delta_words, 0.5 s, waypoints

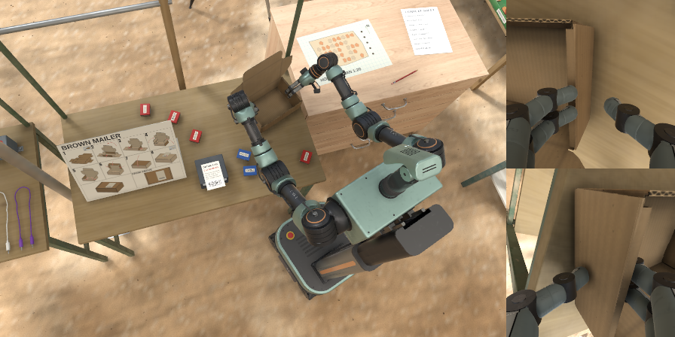R 268 1563 907, -54 82 -18, -61 -53 -59, 13, tips 0 -10 142, 12 21 147, -12 20 147. L 64 1518 756, 18 96 21, -78 27 -56, 26, tips 0 22 145, 12 -21 147, -12 -21 147. Base. Camera 1601, 6 95 32, 100 -6 0

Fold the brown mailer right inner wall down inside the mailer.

R left 7 down 7 near 4 tipaway 7 cw 2 tipright 10 open 2t500498500i500502500m500502500 L down 15 near 1 tipnear 1 tipleft 1 close 1t500500500i500502502m500500500 B500500500
